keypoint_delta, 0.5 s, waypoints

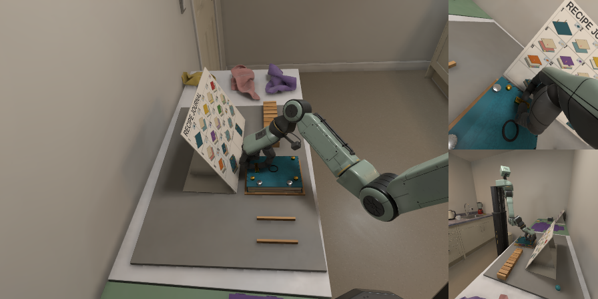R 49 768 743, -3 100 1, -100 -3 3, 2, tips 23 40 127, 24 68 131, 8 54 76, -13 51 68. Base. Camera 817, -6 67 74, 100 8 0

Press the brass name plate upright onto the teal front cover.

R499494501497499497506500497t500505498i501494497m500501499r500501498
